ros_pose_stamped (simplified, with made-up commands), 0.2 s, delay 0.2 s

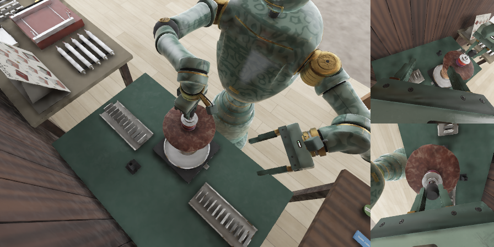R 510 -2 419, -1 0 -100, 100 10 -1, 31. L 521 252 497, 61 -54 -58, -65 -76 1, 80. Base. Camera 777 195 1018, -33 -27 -90, -67 74 3
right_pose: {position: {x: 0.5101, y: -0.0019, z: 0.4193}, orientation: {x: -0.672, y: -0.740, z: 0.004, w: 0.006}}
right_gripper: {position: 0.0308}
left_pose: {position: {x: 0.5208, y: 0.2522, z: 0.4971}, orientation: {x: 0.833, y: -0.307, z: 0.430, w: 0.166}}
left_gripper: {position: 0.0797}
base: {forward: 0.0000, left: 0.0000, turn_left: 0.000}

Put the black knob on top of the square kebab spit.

right_pose: {position: {x: 0.5097, y: -0.0022, z: 0.4040}, orientation: {x: -0.672, y: -0.740, z: 0.003, w: 0.006}}
right_gripper: {position: 0.0248}
left_pose: {position: {x: 0.5205, y: 0.2523, z: 0.4972}, orientation: {x: 0.833, y: -0.307, z: 0.430, w: 0.166}}
base: {forward: -0.0001, left: 0.0000, turn_left: 0.000}
